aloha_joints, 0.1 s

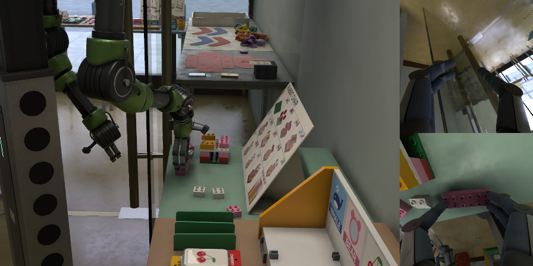R joints -26 -17 90 20 -36 149, 348 -66 796, 0 -1 -100, -71 -70 1, 73, tips 0 -45 145, 12 45 146, -12 45 146. L joints -56 -14 54 -44 -100 1, 242 270 724, 43 46 -78, -19 89 42, 41, tips 0 29 145, 12 -28 147, -12 -28 147. Torso joints 785. Base. Camera -406 -1196 1436, 54 75 -37, 81 -58 2
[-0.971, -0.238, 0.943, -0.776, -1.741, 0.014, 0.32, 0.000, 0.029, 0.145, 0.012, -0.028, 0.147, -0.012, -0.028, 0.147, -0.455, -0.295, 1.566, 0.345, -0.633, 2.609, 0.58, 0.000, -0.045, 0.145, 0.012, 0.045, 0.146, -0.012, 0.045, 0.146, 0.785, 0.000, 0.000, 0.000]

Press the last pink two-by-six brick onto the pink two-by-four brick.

[-0.970, -0.239, 0.945, -0.777, -1.741, 0.012, 0.32, 0.000, 0.029, 0.146, 0.012, -0.029, 0.146, -0.012, -0.029, 0.146, -0.452, -0.295, 1.560, 0.357, -0.622, 2.595, 0.42, 0.000, -0.039, 0.145, 0.012, 0.039, 0.146, -0.012, 0.039, 0.146, 0.785, 0.000, 0.000, 0.000]
